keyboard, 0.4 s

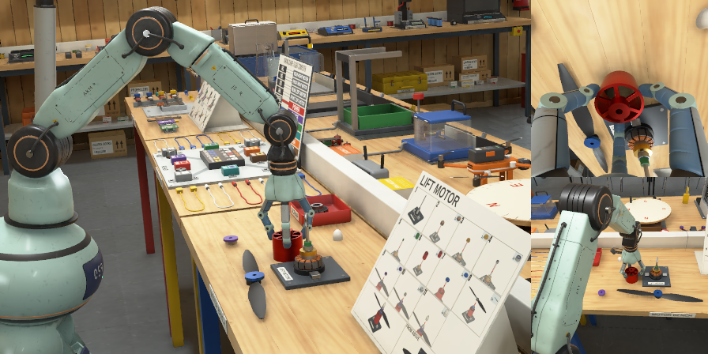R 11 612 1839, 0 100 -1, 85 0 -53, 62, tips 0 -40 146, 34 20 146, -34 19 146. Base. Camera 662, -2 25 97, 100 6 0

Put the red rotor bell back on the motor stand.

> d1 r60 s3 q2 x15
